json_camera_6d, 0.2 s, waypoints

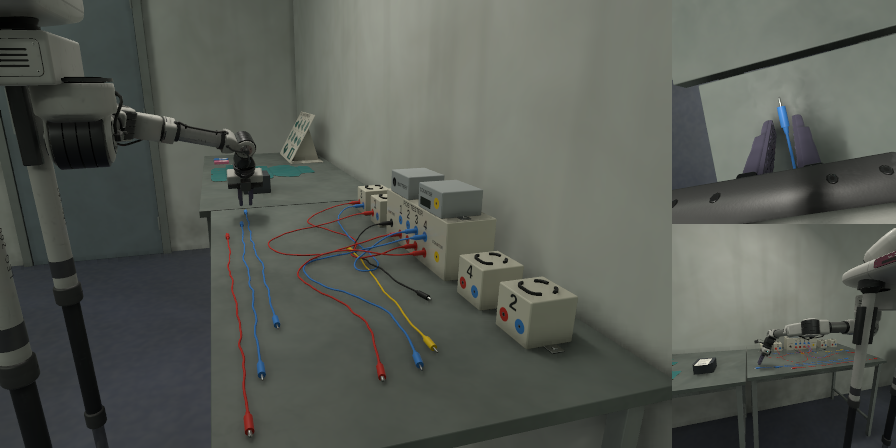R -305 -77 1547, -10 75 66, 97 -7 23, 20. Base. Camera 1239, -1 -96 -29
{"arm": {"position": [-0.305, -0.077, 1.547], "rotation": [-0.221, -0.661, 0.717, 0.970, -0.074, 0.231], "gripper": 0.020}, "base": [0.000, 0.000, 0.000]}

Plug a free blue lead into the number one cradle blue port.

{"arm": {"position": [-0.306, -0.071, 1.552], "rotation": [-0.232, -0.659, 0.715, 0.968, -0.084, 0.236], "gripper": 0.020}, "base": [0.000, 0.000, 0.000]}
